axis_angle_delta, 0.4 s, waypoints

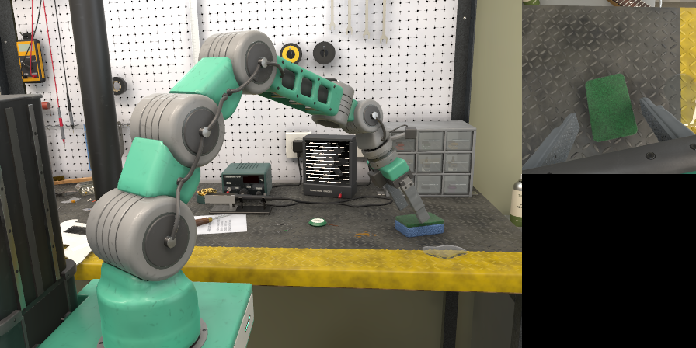R 511 495 55, 47 17 -87, 34 -94 0, 88. Camera 326 -598 422, -15 96 -24, 99 14 -4

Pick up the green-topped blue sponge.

position: 1.7 0.6 -3.2; rotation: 0.76 0.64 0.09 0.2
